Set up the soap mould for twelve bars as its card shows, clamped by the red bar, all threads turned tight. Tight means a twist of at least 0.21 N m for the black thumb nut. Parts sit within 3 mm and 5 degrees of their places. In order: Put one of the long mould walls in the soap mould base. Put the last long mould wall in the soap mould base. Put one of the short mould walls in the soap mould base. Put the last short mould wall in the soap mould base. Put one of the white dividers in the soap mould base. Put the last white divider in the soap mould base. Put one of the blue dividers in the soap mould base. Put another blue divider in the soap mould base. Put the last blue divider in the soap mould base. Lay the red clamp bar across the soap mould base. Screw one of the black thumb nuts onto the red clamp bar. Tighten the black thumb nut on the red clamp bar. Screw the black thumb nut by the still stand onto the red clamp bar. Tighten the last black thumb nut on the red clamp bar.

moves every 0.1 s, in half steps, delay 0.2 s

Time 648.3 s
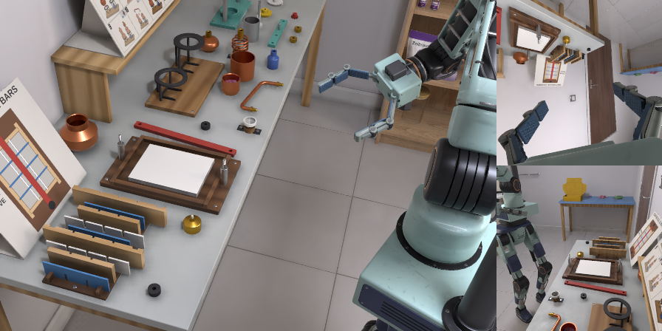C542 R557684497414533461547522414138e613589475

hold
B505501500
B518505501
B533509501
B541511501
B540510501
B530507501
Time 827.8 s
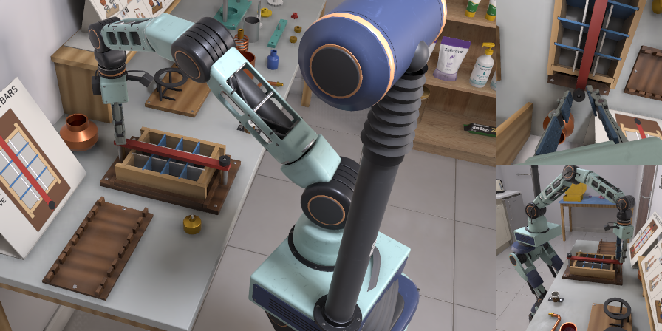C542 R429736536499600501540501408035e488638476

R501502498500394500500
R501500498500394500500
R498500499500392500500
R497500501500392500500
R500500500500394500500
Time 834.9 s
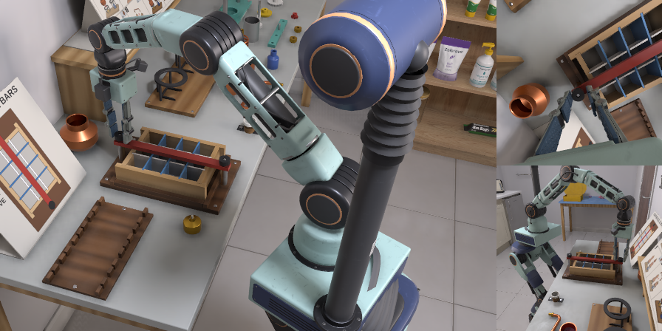C542 R429736536500600501594501466035e492637481

R498500499498394499500
R500500500498392499500
R500502500500392500500
R500500500500392500500
R501498498500394500500
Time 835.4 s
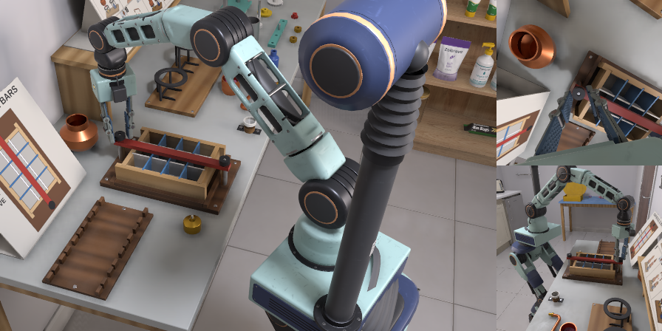C542 R429736536499600501579500562035e496636487

R500500500500394500500
R500502500501392498500
R500502500499392497500
R498500499498392499500
R500500500500394500500
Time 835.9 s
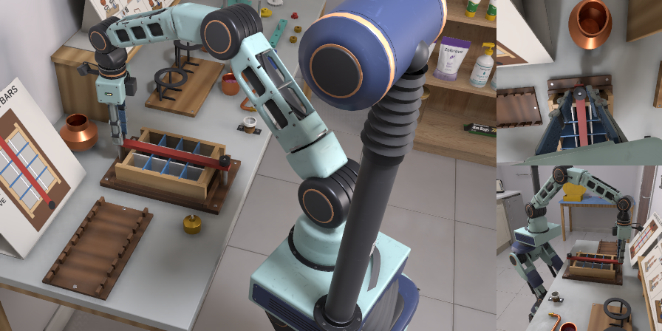C542 R429736536499600501489499599035e500637492

R501500498500392500500
R499500497500394500500
R498500499500394500500
R500500500500410500500
R500500500500450500500
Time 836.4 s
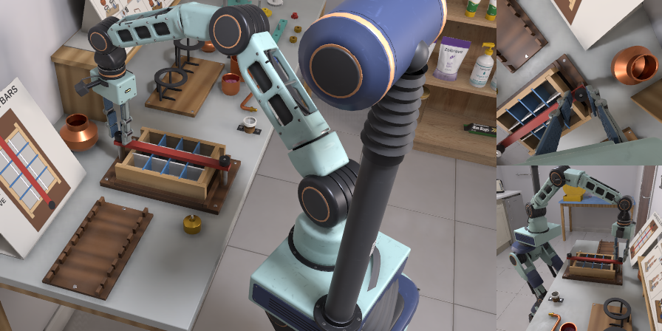C542 R429736536499600501410499544035e504639498

hold
hold
R500500500500500500465
hold
hold
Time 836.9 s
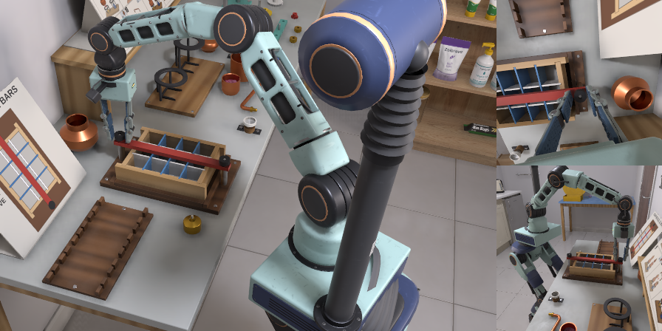C542 R429736536499600501401499514035e505639499

hold
hold
hold
R502500501498518499500
R502500501500560500500
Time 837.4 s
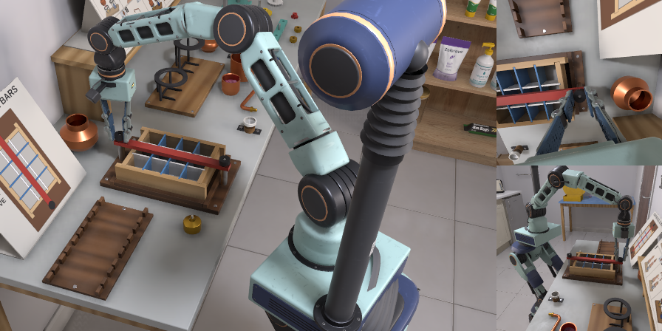C542 R429736536499600501401499513026e505639499

R504500500500596500500
R504500500500610500500
R506500501500612500500
R507500499500612500500
R507500499499612497500
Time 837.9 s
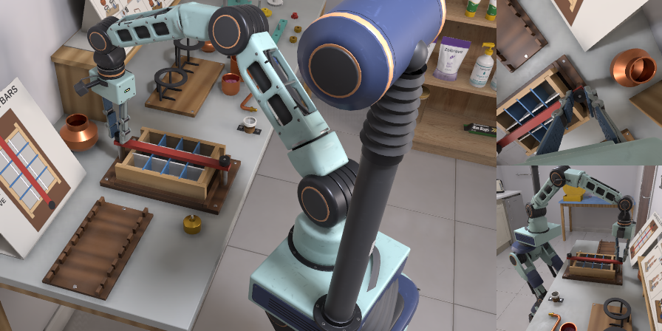C542 R428736536498600501434498575026e502638494

R508500498499612497500
R511500497499612497500
R509500496499612497500
R510500494498612499500
R510500494498614499500
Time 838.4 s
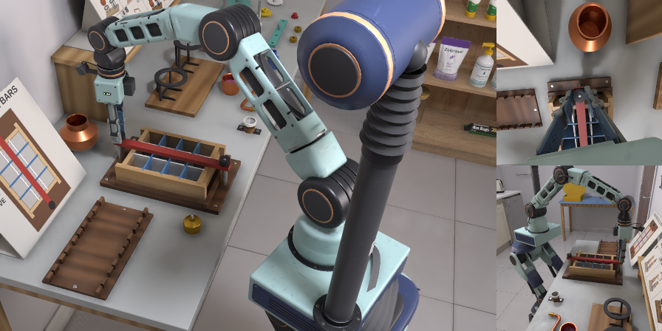C542 R428736537498600502530499595026e497637488

R508500493496612498500
R508500493496612498500
R508500490496612500500
R507500492497614501500
R505500491497612501500
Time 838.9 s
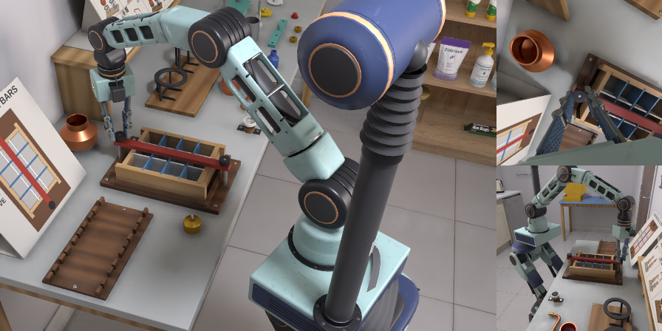C542 R428736537499600502598501522026e493637483

R505500491497610501500e490500485
R502500492499612502500
R502500492499610502500
R501500494499612502500
R500500496499612502500
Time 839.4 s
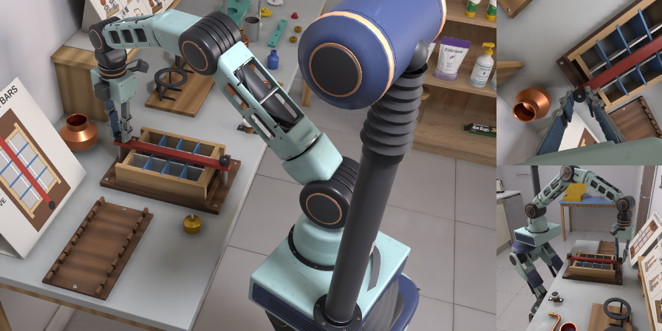C542 R429736537499600501568501427026e489638478

R500498496500612500500
R499498497500612500500
R498498499502592501500
R498498499502550501500
R499498502
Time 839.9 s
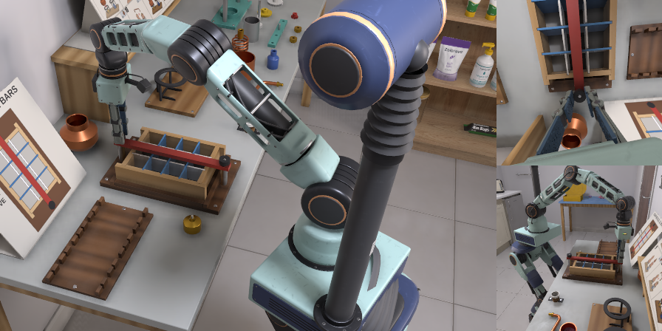C542 R429737536500600501472500404026e484640473

hold
hold
R499498502500500500510
R499498502500500500509
hold
hold
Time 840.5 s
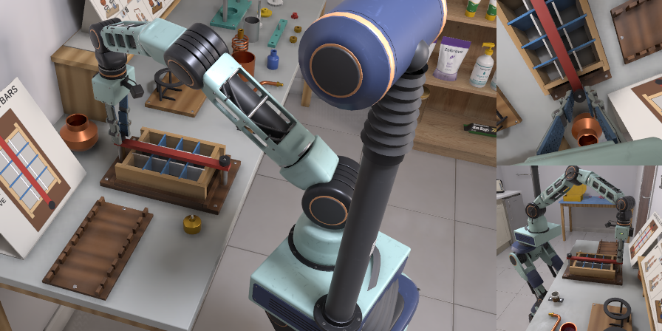C542 R429736536500600501459500409031e484640472

R500500500500482500500
R500500500500440500500
R500500500500404500500
R500502500500392500500
R500502500500390500500
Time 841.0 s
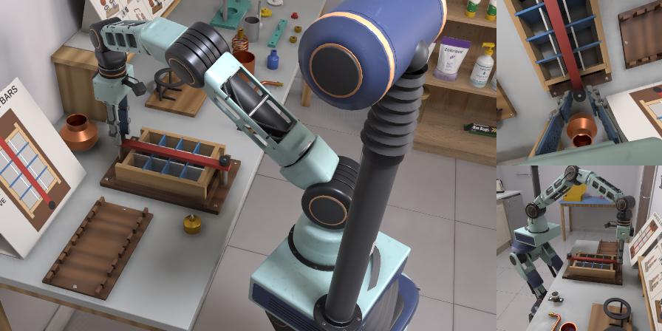C542 R429736536499600501488501401035e486639474

R501500498500390500500
R501500498501388498500
R500500500501388498500
R498500499498388499500
R500500500498390499500
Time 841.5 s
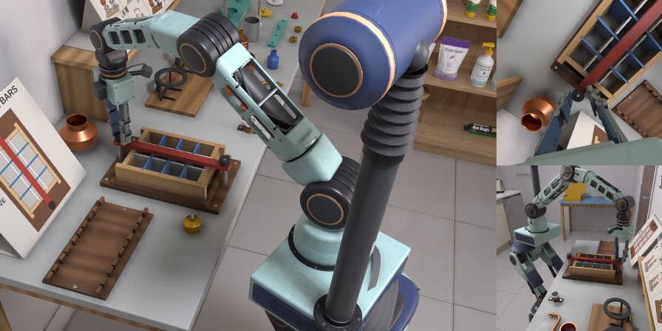C542 R429737536499600501580501439035e490637479

R500500500500390500500
R500500500500390500500
R500500500498390499500
R498500499498390499500
R498500499500390500500
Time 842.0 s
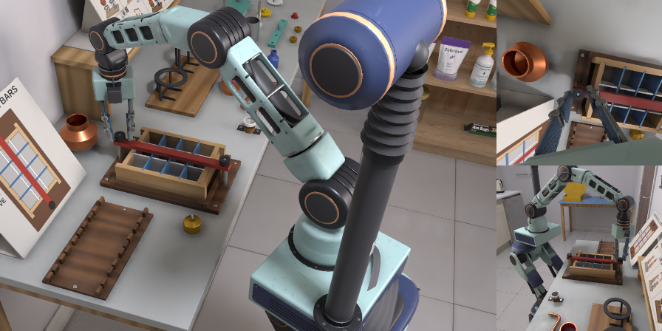C542 R429736536499600501593500538035e495636485

R500500500500390500500
R500500500500388500500
R500502500500388500500
R501500498500390500500
R501500498501390498500
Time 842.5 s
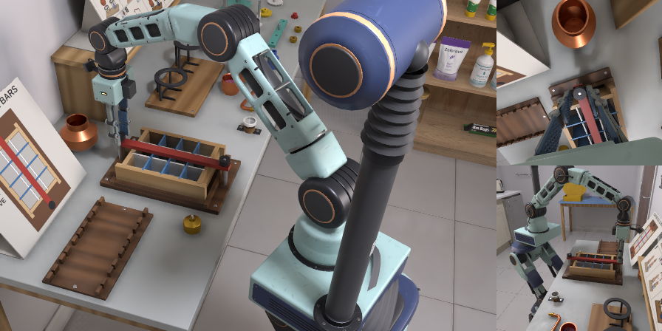C542 R429736536499600501514499599035e499637491

R500500500501390498500
R498502499498388499500
R498502499498390499500
R500500500500390500500
R500498500500390500500
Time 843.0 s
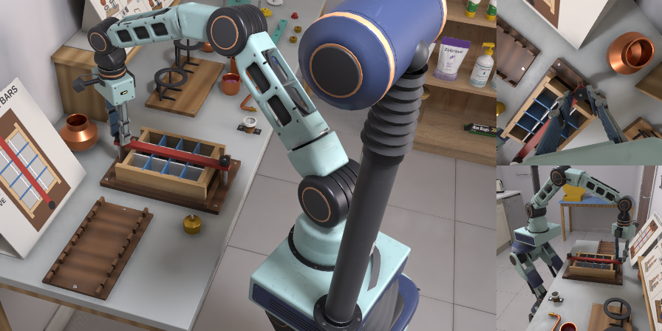C542 R429737536500600500421499562035e503639497

R500500500500390500500
R498502499500408500500
R500500500500450500500
hold
hold
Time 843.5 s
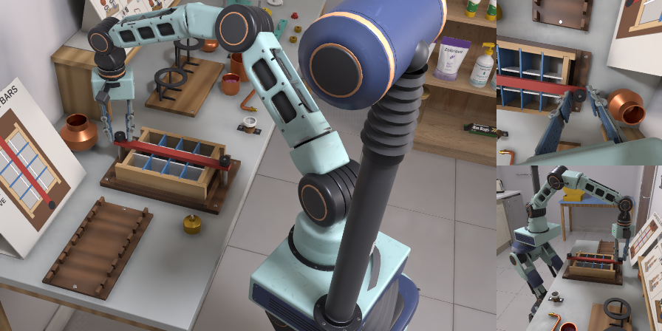C542 R429736536499600501403500474035e506641501

R500500500500500500465
R500500500500500500500
hold
hold
hold
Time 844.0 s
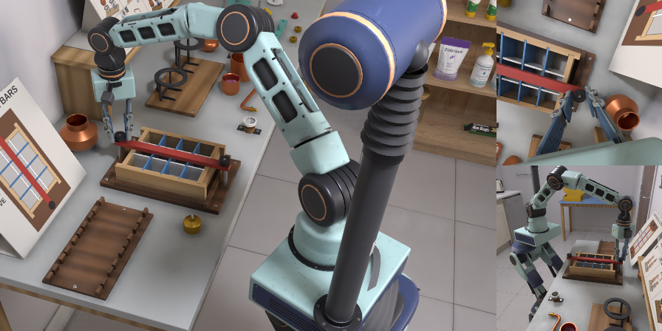C542 R429736536500600501404500472027e506641501

hold
R500500500500516500500
R500500500500558500500
R500500500500592500500
R502500501500604500500
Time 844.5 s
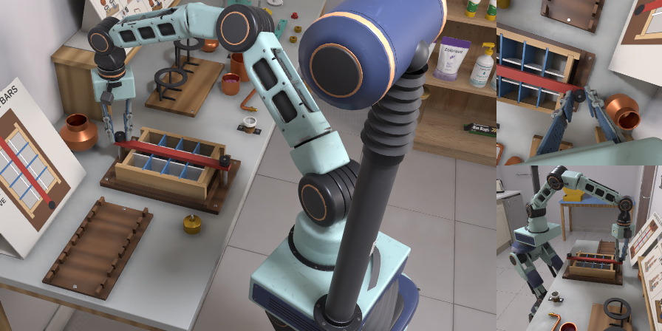C542 R429736536500600501402500482026e505640500

R503500499500604500500
R504500500502606501500
R504500500502606501500
R507500499500606500500
R507500499500606500500
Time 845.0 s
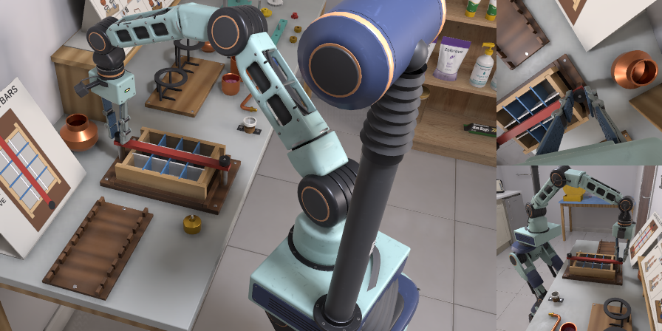C542 R428736536499600501430499572027e501638495

R508500498501606498500
R508500498499606497500e491496484
R509500496499606497500
R510500494499604497500
R510500494498606499500
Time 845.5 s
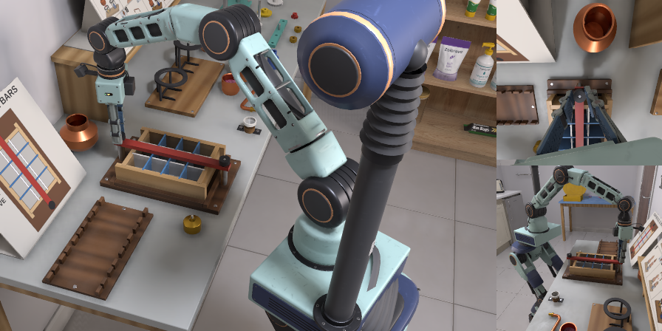C542 R428737537498600501522499598026e498637490

R510500494498606499500
R508500493496604498500
R508500493496604498500
R507500492496606498500
R507500492498606499500
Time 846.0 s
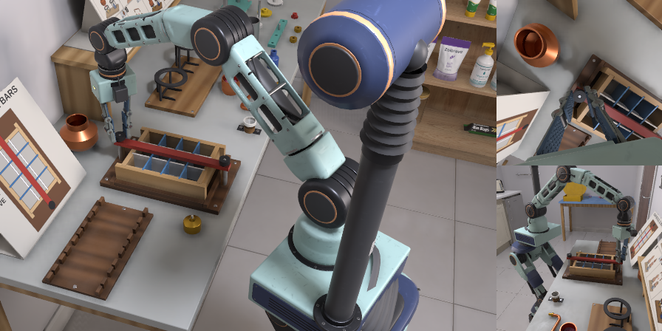C542 R428737537498600502594501535026e494636484

R505500491498604499500
R505500491497590501500
R502500492497548501500
hold
hold
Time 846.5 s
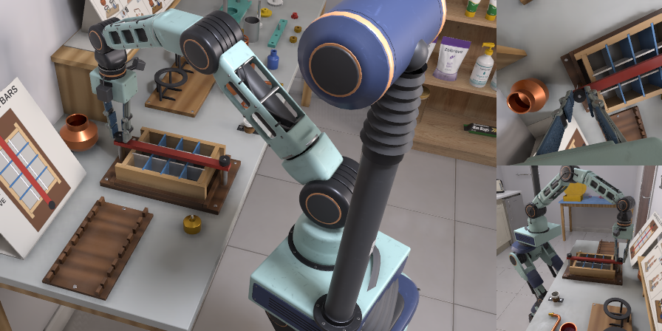C542 R429737537499600501586502449026e490637480

R502498492498512499500
R502498492498526499500
R501498494500532500500
R501498494500532500500
R501498494497532501500
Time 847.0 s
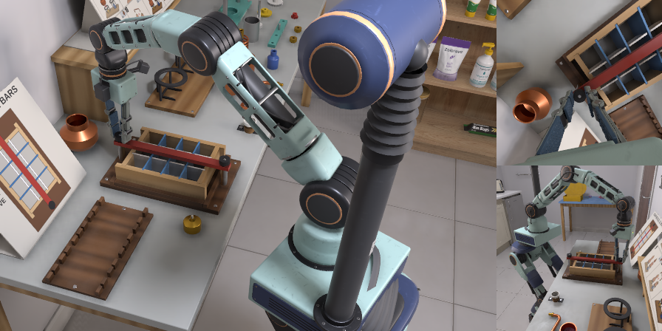C542 R429737537499600501577502436026e489637479

R501498494497530501500
R501498494500530500500
R501498494500530500500
R500498496500524500500
R500498496500516500500
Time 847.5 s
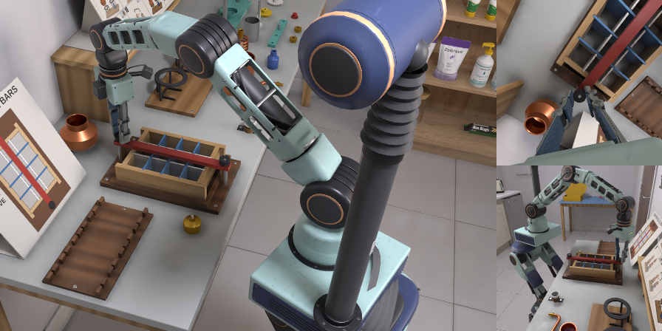C542 R429737537499600501555502417026e488638477

R502498496500512500500
R502498496500510500500
R502498496500510500500
R502498496500512500500
R500500500500500500500
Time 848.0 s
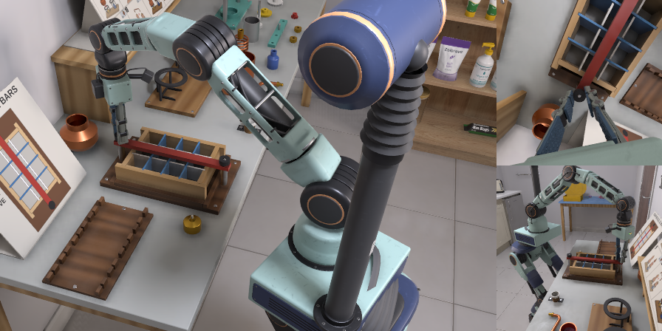C542 R429737537499600501543502410026e488638476

hold
hold
hold
hold
R500500500500506500500
R500500500500516500500
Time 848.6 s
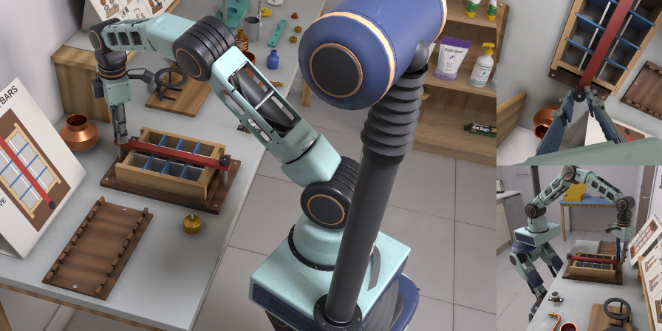C542 R429737537499600501541501409026e487638477

R500498500500524500500
R500498500500524500500
R500498500500516500500
hold
hold
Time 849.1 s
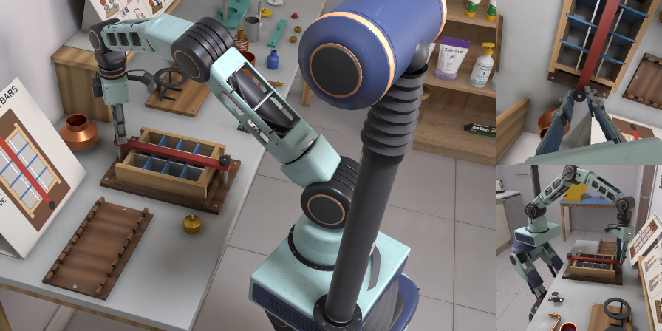C542 R429737537500600501528501404026e487639476

hold
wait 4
R500496500502512501500
R500496500502522501500
R500496500500526500500
R500496500500524500500
